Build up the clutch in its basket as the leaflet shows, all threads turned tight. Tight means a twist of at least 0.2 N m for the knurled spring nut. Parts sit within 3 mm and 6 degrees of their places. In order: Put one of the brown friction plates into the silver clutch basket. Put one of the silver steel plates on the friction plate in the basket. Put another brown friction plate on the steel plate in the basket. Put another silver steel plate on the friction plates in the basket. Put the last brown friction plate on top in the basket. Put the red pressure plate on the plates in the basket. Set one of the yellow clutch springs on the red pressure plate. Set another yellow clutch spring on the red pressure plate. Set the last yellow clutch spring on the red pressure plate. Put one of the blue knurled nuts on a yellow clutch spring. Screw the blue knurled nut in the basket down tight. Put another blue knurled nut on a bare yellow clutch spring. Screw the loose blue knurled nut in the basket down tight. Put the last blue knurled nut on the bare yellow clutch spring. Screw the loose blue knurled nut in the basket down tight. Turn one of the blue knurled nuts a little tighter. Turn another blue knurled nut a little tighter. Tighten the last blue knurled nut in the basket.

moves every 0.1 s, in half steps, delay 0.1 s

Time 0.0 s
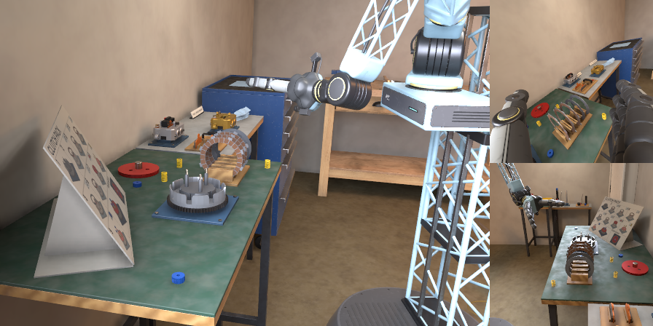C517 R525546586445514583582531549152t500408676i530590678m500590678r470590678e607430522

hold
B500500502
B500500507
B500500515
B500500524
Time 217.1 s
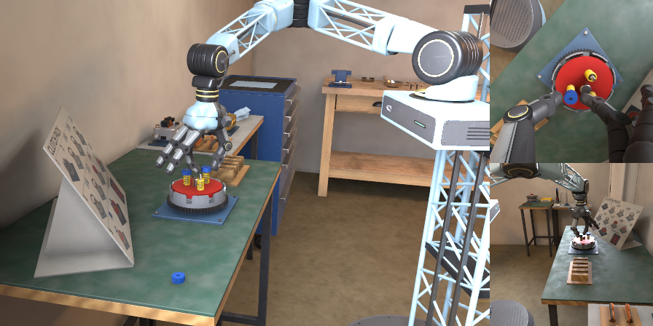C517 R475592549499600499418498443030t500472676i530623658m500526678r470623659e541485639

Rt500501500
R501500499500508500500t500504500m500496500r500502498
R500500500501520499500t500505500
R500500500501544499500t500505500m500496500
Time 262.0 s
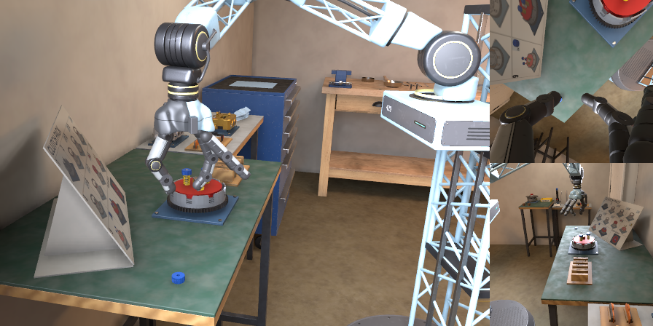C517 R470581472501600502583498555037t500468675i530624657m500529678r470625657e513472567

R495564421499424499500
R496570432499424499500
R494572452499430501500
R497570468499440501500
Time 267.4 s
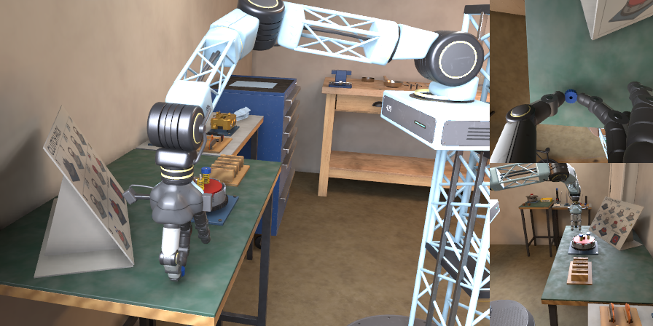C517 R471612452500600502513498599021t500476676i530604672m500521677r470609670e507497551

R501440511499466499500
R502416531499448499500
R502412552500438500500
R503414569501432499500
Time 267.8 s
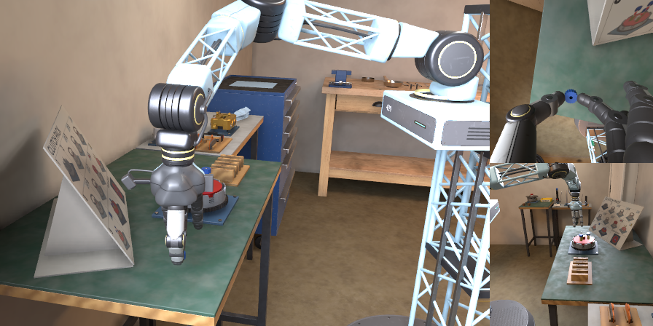C517 R471599456500600501485499599021t500476676i530600674m500521677r470606671e508489560

R505424582500430497500
R504434592500432497500
R503440602500434497500e522476605
R503448605501434499500e526482606
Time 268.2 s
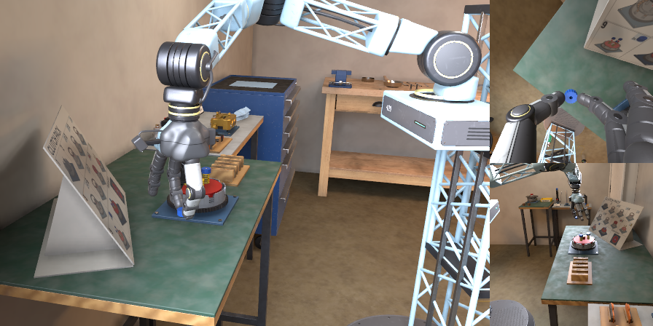C517 R471584473499600501440499580021t500476676i530600674m500521677r470606671e512481580

R503454607501434499500e530486605
R505460609501434499500
R503466610500434497500
R505474612501432499500
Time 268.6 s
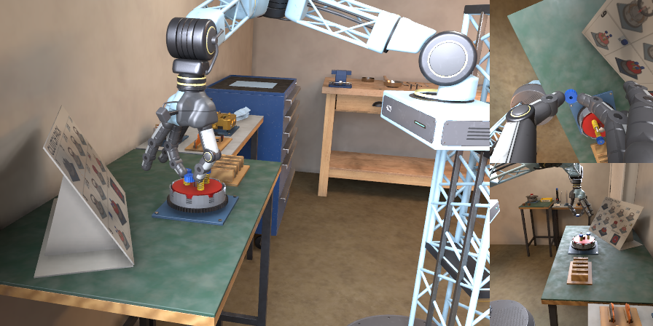C517 R472574495498600500410499543021t500476676i530600674m500521677r470606671e520478602

R505482612501432499500
R505492609501430499500
R503500605501428499500e542524588
R503518596501426499500e537534579
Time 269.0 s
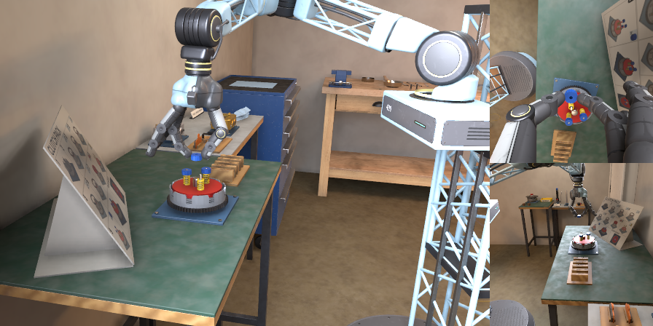C517 R473571518499600499400498495021t500476676i530600674m500521677r470606671e529480622

R503532583503426500500e534540570
R501550562501432501500e521544548
R501558541501440501500e510542531
R501556520501458499500e499538513
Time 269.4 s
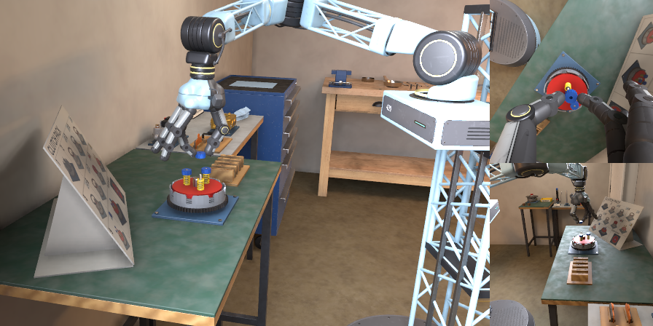C517 R473579534498600498415498447021t500476676i530600674m500521677r470606671e534489633

R502548507501474499500
R500530500501488501500
R500512500
hold
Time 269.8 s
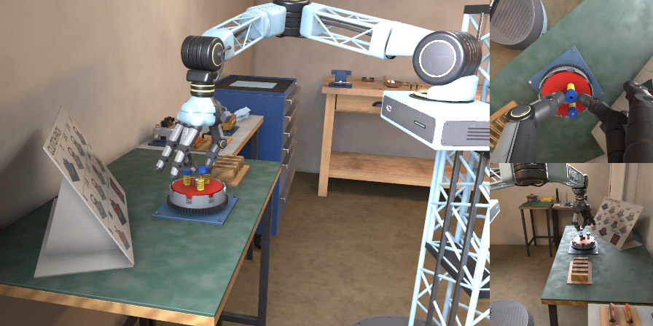C517 R473587536498600499426498433021t500476676i530600674m500521677r470606671e533493634

hold
R499500501
R497502503
hold
R499502501
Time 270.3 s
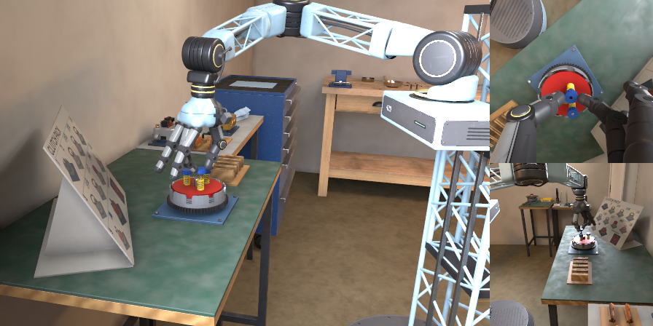C517 R473587536498600499425498433021t500476676i530600674m500521677r470606671e534493634

hold
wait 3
R500502500
R501504499
R501504499
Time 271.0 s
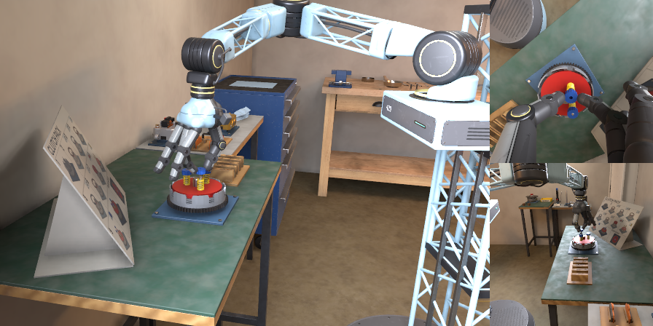C517 R473588536498600499425498434021t500476676i530600674m500521677r470606671e533493634

hold
R500502500
hold
R499502501
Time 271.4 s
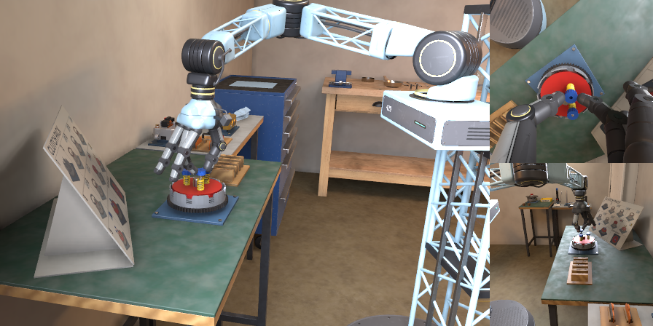C517 R473588536498600499425498433021t500476676i530600674m500521677r470606671e533494634

hold
R500502500
R501504499
R501506499
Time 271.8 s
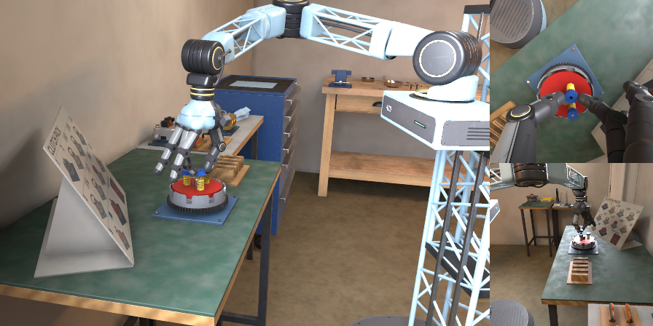C517 R473589536498600499425498434021t500476676i530600674m500521677r470606671e533494634

R500506500
R500506500
R500504500
R501502501
